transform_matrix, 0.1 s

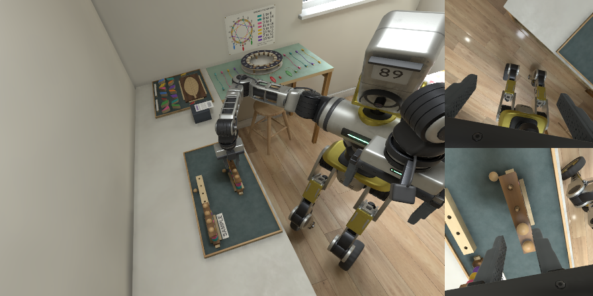R 369 -354 162, 0 0 -100, -87 50 0, 36. L 382 130 467, 0 0 -100, 0 -100 0, 110. Base. Camera 719 132 891, -38 -58 -72, -73 66 -15
right matrix: -0.499 -0.867 0.001 0.369 -0.867 0.499 0.002 -0.354 -0.003 0.000 -1.000 0.162; gripper: 0.036
left matrix: 1.000 0.000 0.001 0.382 0.000 -1.000 -0.001 0.130 0.001 0.001 -1.000 0.467; gripper: 0.110
base: 0.000 0.000 0.000

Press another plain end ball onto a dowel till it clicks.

right matrix: -0.667 -0.745 0.001 0.386 -0.745 0.667 0.002 -0.366 -0.003 0.001 -1.000 0.181
